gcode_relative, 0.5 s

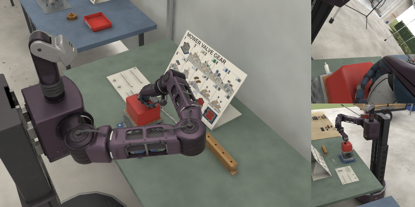R 381 9 218, 4 8 -100, -57 82 4, 3, tips 15 27 91, 16 47 92, 5 37 57, -9 35 51, -18 34 46. Base. Camera -36 -748 1080, 37 61 -70, 86 -51 1

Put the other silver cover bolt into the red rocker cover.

G91 G1 X0.4 Y0.3 Z-8.6 A0.0 B0.0 C0.0 S0.0
M100 (thumb) -1.9 -3.7 1.7
M100 (index) 0.0 3.3 2.1
